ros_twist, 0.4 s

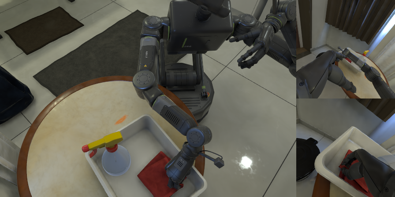R 807 -155 695, 14 4 -99, 64 -77 6, 0, tips 16 41 123, 24 56 125, 6 56 123, -10 43 56, -22 42 51. L 433 62 1019, 2 -85 -53, -100 1 -5, 96, tips 15 12 123, 21 -106 124, 4 -106 125, -13 -107 122, -28 -104 102. Camera 1023 -284 1581, -57 3 -82, 4 100 0

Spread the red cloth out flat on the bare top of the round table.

right_twist: {linear: {x: -0.005, y: -0.030, z: 0.131}, angular: {x: 0.11, y: -0.16, z: -0.03}}
right_gripper: {position: 0.000}
right_thumb: {thumb_x: 0.000, thumb_y: 0.000, thumb_z: 0.000}
right_index: {index_x: 0.000, index_y: 0.000, index_z: 0.000}
right_middle: {middle_x: 0.000, middle_y: 0.000, middle_z: 0.000}
right_ring: {ring_x: 0.000, ring_y: 0.000, ring_z: 0.000}
right_little: {little_x: 0.000, little_y: 0.000, little_z: 0.000}
left_twist: {linear: {x: 0.000, y: 0.000, z: 0.000}, angular: {x: 0.00, y: 0.00, z: 0.00}}
left_gripper: {position: 0.096}
left_thumb: {thumb_x: 0.000, thumb_y: 0.000, thumb_z: 0.000}
left_index: {index_x: 0.000, index_y: 0.000, index_z: 0.000}
left_middle: {middle_x: 0.000, middle_y: 0.000, middle_z: 0.000}
left_ring: {ring_x: 0.000, ring_y: 0.000, ring_z: 0.000}
left_little: {little_x: 0.000, little_y: 0.000, little_z: 0.000}
